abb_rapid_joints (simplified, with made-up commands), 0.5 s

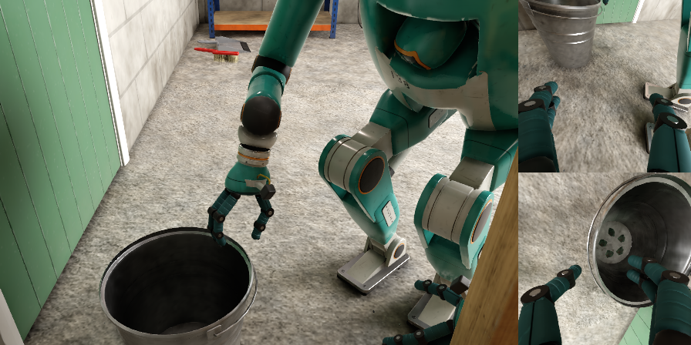R joints 30 34 -22 125 10 -83 56, 403 -190 294, 31 5 -95, 93 -24 29, 66, tips 0 -42 146, 12 41 147, -12 41 147. L joints 14 18 1 96 79 -66 -8, 287 123 232, 13 -84 -53, -97 -21 10, 126, tips 0 75 145, 12 -74 147, -12 -74 147. Torso joints 110. Camera 844 321 847, -59 -61 -52, -72 70 0
T_ROB_R: MoveAbsJ [30.2,34.0,-22.1,125.2,10.3,-82.8,55.9], v10, fine, tool0;
T_ROB_R: g_MoveTo 66.0;
T_ROB_R: Set_thumb [0.0,-42.4,145.7];
T_ROB_R: Set_index [11.5,41.0,146.6];
T_ROB_R: Set_middle [-11.5,40.6,147.0];
T_ROB_L: MoveAbsJ [14.3,18.2,0.7,96.0,79.4,-65.6,-8.0], v10, fine, tool0;
T_ROB_L: g_MoveTo 126.1;
T_ROB_L: Set_thumb [0.0,75.2,145.4];
T_ROB_L: Set_index [11.5,-74.1,146.5];
T_ROB_L: Set_middle [-11.5,-74.1,146.5];
Set_torso [110.5];

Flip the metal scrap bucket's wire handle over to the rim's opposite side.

T_ROB_R: MoveAbsJ [28.9,42.1,-12.8,138.5,18.0,-94.8,55.2], v200, fine, tool0;
T_ROB_R: g_MoveTo 126.1;
T_ROB_R: Set_thumb [0.0,-73.2,146.0];
T_ROB_R: Set_index [11.5,73.1,147.0];
T_ROB_R: Set_middle [-11.5,72.1,146.6];
